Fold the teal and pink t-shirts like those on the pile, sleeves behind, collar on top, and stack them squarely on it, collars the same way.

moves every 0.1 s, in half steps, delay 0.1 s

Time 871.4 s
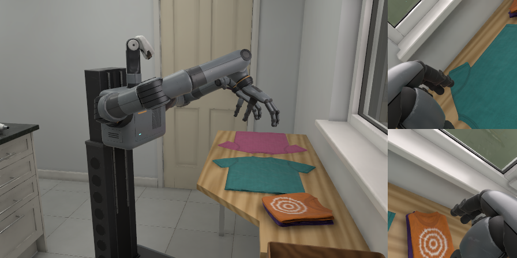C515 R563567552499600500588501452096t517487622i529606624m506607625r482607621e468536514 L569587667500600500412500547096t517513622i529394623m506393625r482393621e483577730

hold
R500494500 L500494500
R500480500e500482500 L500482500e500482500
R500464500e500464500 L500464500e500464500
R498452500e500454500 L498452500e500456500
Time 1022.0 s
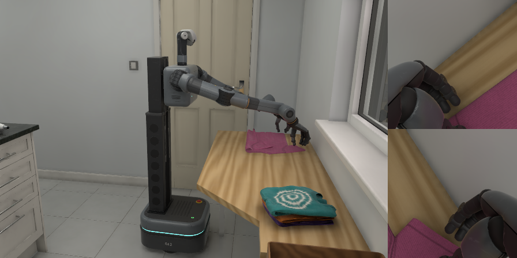C515 R653639711500600500595500532032t516523623i526571625m506571624r485571621e544569702 L651638787500600500402500518028t517475623i526431625m506431625r485431621e563586857

Re496512489 Le503514504
Re496512489 Le503512504
Re498510490 L500500502e503512504
Re499510492 Le502512502
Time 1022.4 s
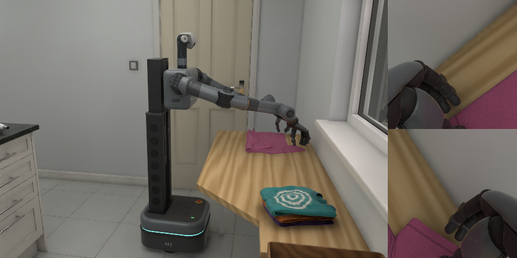C515 R653639711500600500595500532032t516523623i526571625m506571624r485571621e543572700 L651638787500600500402500518028t517475623i526431625m506431625r485431621e564589857

Re499510492 L500500500e502510502
Le502510502
hold
Re499506496 L500500500e502506500
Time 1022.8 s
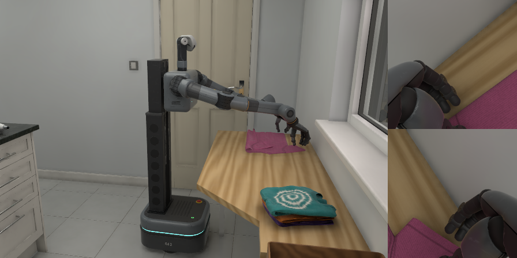C515 R653639711500600500595500532032t516523623i526571625m506571624r485571621e543574698 L651638787500600500402500518028t517475623i526431625m506431625r485431621e564592858

Le502506500
hold
hold
hold
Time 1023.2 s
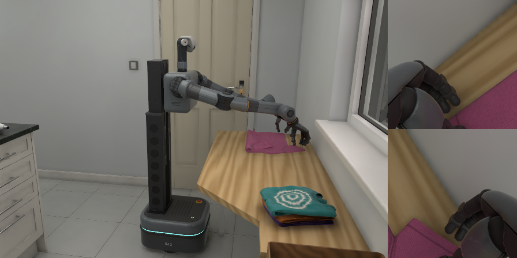C515 R653639711500600500595500532032t516523623i526571625m506571624r485571621e543575697 L651638787500600500402500518028t517475623i526431625m506431625r485431621e564593858

hold
R498508500500498500500 L500508500
R498516500 L498514500
R498518498500498498500 L498514502
R498514500500496498500 L498512502
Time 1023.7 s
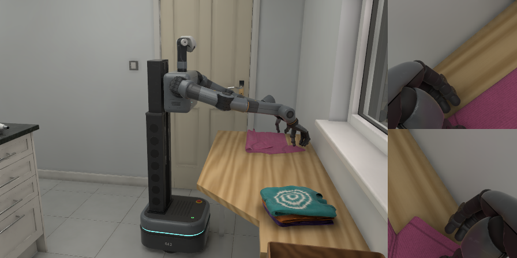C515 R653641711500600500595500533032t516523623i526571625m506571624r485571621e543576698 L651640787500600500402500518028t517475623i526431625m506431625r485431621e564593858

R498508500 L498508500
L500504500
hold
hold
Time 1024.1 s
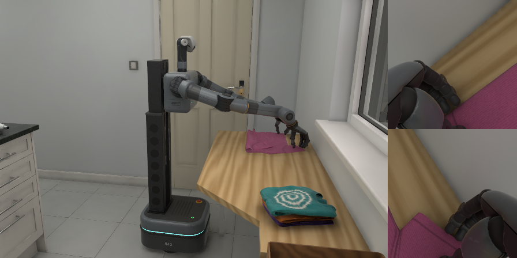C515 R652643711500600500594499534032t516523623i526571625m506571624r485571621e543577698 L651642787500600500402500518028t517475623i526431625m506431625r485431621e564594858

hold
hold
hold
L498498498
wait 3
R500502500 L500502500
R500504500 L500504500
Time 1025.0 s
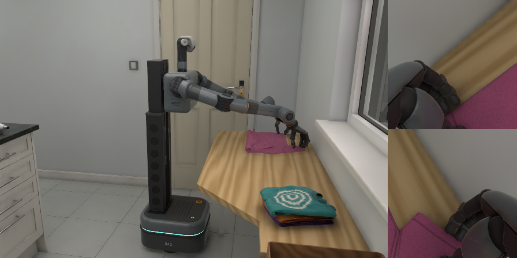C515 R652643711500600500594499534032t516523623i526571625m506571624r485571621e543577698 L651641787500600500402500518028t517475623i526431625m506431625r485431621e564594858

R498506500 L500506500
R498506500 L500506500
R500506500 L500506500
R500508500 L500508500
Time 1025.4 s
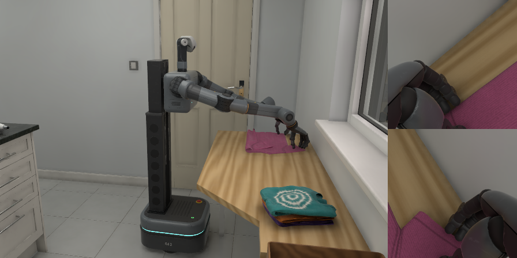C515 R652644711500600500594499534032t516523623i526571625m506571624r485571621e543577698 L651642787500600500402500518028t517475623i526431625m506431625r485431621e564594858

R500508500 L500510500
R500508500
R502510500 L500508502
Rt501499500
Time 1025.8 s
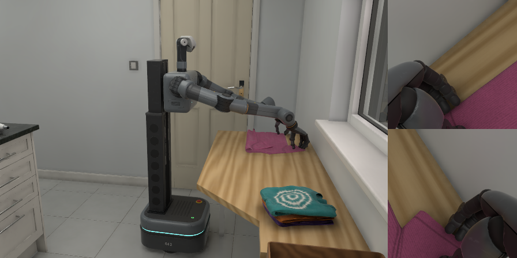C515 R652644711501600500594499534031t516523623i526571625m506571624r485571621e543578699 L651642787500600500402500518028t516475623i526431625m506431625r485431621e564594857

R500510500 L500510502
hold
Rm500500501 Lt501501501
hold
Rt501499501
Rt501504500i500497500m500499500r500496500 L500510500t501496500i500502500m500501500r500505500
R496510499t501516497i499490498m500495499r501494500 L498510500t501488497i499507498m500504499r501506500
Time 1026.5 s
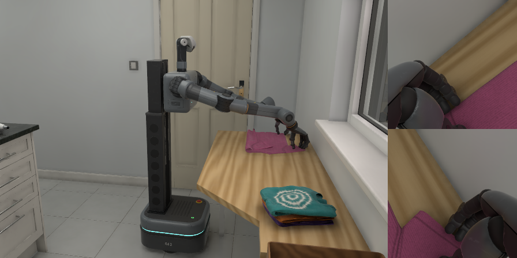C515 R652644711501600500594499534032t517523623i526571625m506571625r485571621e543578699 L651642787500600500402500518027t517475624i526431625m506431625r485431621e564594857

R493510497t503530490i499483495m500491497r501494500 L496510501t502476492i499514496m500507497
R493510497t504537484i498478493m500487496r500495500 L496510503t504465485i498519493m500511496r500504500
R495508497t504529486i499483494m500489497r500496500 L496506503t504470486i499517494m500510497
R493506497t503518491r500496500 L494504501i499513495m500508498r500503500
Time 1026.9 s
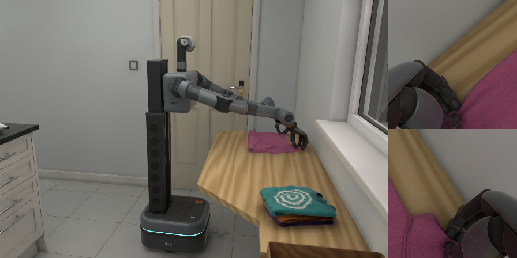C515 R651645710501600500594499534000t518544618i525559622m506562622r486565621e542578697 L650643787500600500402500518000t518456618i525442622m506437622r486437621e563595858

R491506497t504518491i499484494m500493498r500496500 L494504501t504480490i499515495m500506499r500503500
R491508497t504517492m500493498r500496500 L494506501t504480489i499517494m500506498r500504500
R493508495t504519490i498481493m500492498r500496500 L494508501t504479488i498518493m500507498r500504500
R493510495m500492498r500497500 L492508501t504479488m500508497r500504500
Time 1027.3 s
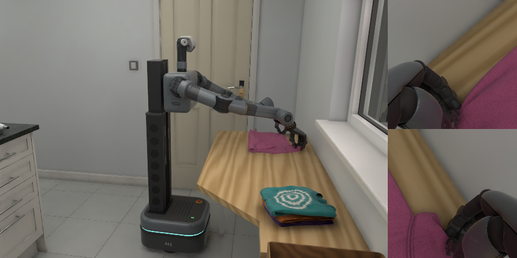C515 R650645710501600500594499534000t517547617i525560623m506559622r486560621e541578695 L649643788501600500402501518000t517453618i525441623m506441622r486440621e563595859

R491510495t504521489i498479492m500491497r500497500 L492508503t504477487i498519492
R491512495t504522488i498479491m500490496r500497500 L494510503m500508497
R491512495t504523488i498478491 L494510503t505476487m500509497r500501500
R491512495m500490496r500498500 L494510503i498520492r500501500
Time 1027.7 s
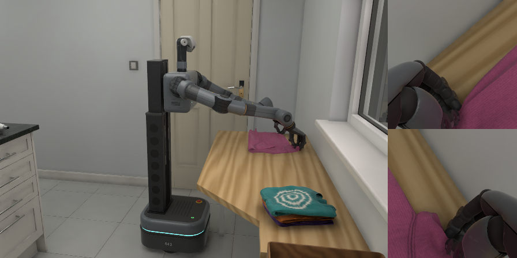C515 R649645710501600501594498534000t517547618i525560624m506558623r487556621e539578693 L648643788501600500402501518000t517453619i525442623m506442623r487444621e562596860

Rt505523487 L494510503t505476486
R495512497t505524487i498477490m500489496r500498500 Lt505475486i498521492m500510496r500502500
Rt505524486 Li498521491
Rm500488495 Lt505474485i498521491
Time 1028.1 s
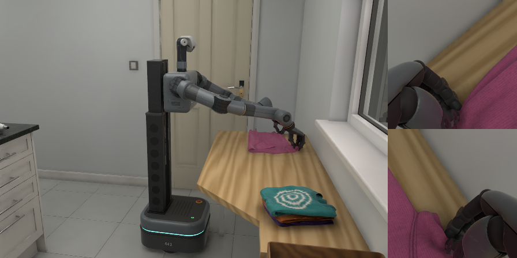C515 R648645709502600501594498534000t517547619i525559624m506558624r487554621e539578692 L647643788501600500402501518000t517453619i525442624m506442624r487445621e562596861

Rt505525486i498476490r500499500 Lt505473484i498522490m500511495r500502500
hold
Ri498476489r500499500
R497512496t505526485i498476489m500488495r500499500
Li498522490
Rr500499500
Rm500487494 Lm500511495
R498510498
R494506499498502502500 L498508500i498522490r500501500
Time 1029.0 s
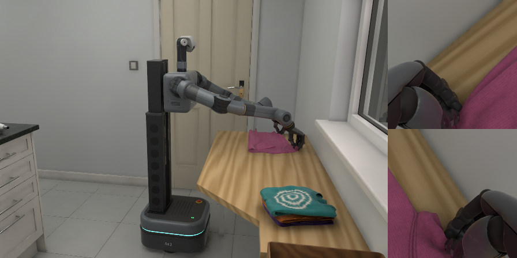C515 R648645709502600501594498534000t517547620i525559625m506557624r487552621e538578692 L647643788501600500402501518000t516453620i524443624m506443624r487448621e562596861

R492500499t505527484 L496506501t506472484m500511495
R490494500500502502500i498475488 L496504503
R490488502500504500500 L496500503500500500500i498522490m500512495
R490482502500506500500 L494496503t506472483m500512494
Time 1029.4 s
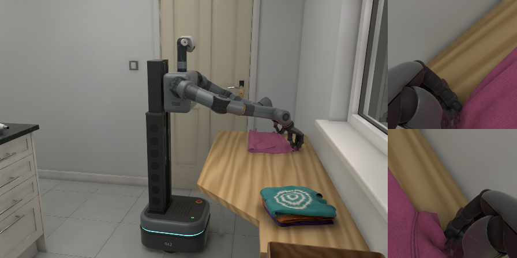C515 R646644709501600500595499532000t517547620i525559625m506557625r487551621e537578689 L646643788501600500402501518000t516453620i524443624m506443624r487449621e562596861

R488480502500506500500 L494494503500500498500i498523489r500501500
R486478502500506498500 L496492503t506471483m500512494
R484478503502508498500 L496490501499500496500
R481476505502510498500 L494488501
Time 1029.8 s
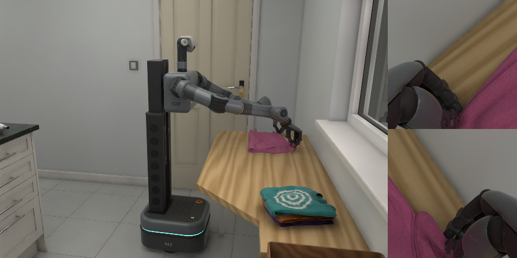C515 R644639710502600500596498528000t517547620i525559625m506557625r487551621e534576685 L645641788502600499402502518000t516453620i524445624m506443625r487449621e561596862

R479474506501510496500 L492490503499498496500m500513494
R478474504501512496500 L492490501499498494500
R476474504501514496500 L492490501499500494500i498522489r500501500
R473472507501514494500 L490488502499500494500
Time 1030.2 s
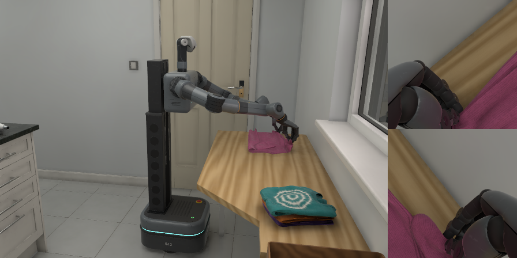C515 R639633711505600501598495519000t517547620i525559625m506557625r487551621e529574679 L644639788506600499402506517000t516453620i524445624m506443625r487449621e560596864

R471470507501516494500 L490488502499500492500
R467468508501520494500 L489490504498500490500t507471482
R463468508501524492500 L489490504498500488500
R461468511500524490500e470498479 L486490502498500488500
